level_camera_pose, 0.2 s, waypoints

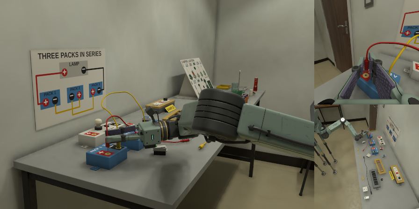R -135 294 861, -97 8 -24, -24 -2 97, 11. Base. Camera 388, 0 21 98, 100 -2 0
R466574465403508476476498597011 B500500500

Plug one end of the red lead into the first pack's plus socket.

R466574465403508478478499597000
